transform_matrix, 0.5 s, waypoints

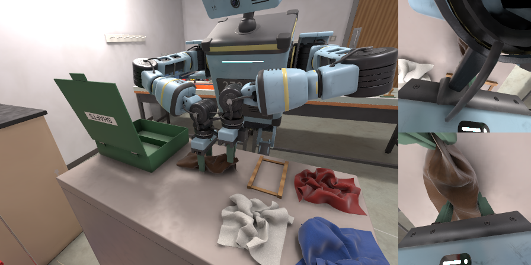R 449 -36 14, 0 1 -100, 100 0 0, 51. L 449 62 68, 0 0 -100, -100 1 0, 5. Base. Camera 946 226 420, -78 -44 -44, -47 88 -5
right matrix: -0.002 1.000 0.002 0.449 1.000 0.002 0.005 -0.036 0.005 0.002 -1.000 0.014; gripper: 0.051
left matrix: -0.008 -1.000 -0.004 0.449 -1.000 0.008 0.002 0.062 -0.002 0.004 -1.000 0.068; gripper: 0.005
base: 0.000 0.000 0.000

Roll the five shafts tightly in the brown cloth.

right matrix: 0.002 1.000 0.005 0.448 1.000 -0.002 -0.007 -0.036 -0.007 0.005 -1.000 0.015; gripper: 0.066
left matrix: -0.009 -1.000 0.005 0.448 -1.000 0.009 0.003 0.063 -0.003 -0.005 -1.000 0.074; gripper: 0.002
